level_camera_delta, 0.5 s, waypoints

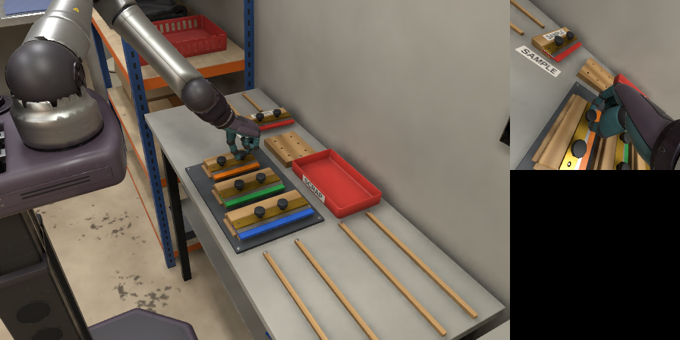R -31 649 919, 0 100 0, 89 0 46, 10, tips 9 29 125, 21 61 125, 7 45 69, -10 42 62, -21 41 56. Base. Camera 1552, 0 61 79, 100 0 0

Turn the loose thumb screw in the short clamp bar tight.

R500500500500500500507t506495500i494506500m500500500r500500500l500500500 B500500500
